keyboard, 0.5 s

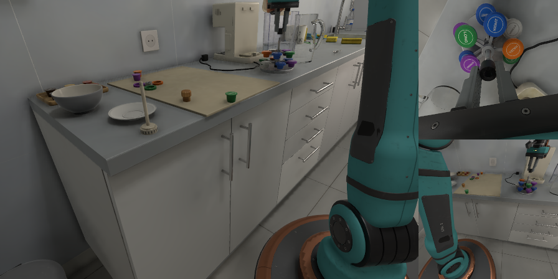R 288 69 1066, 0 100 0, -99 0 -12, 21. Camera 1085, -1 47 88, 100 3 0

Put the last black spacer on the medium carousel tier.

> f26 x3
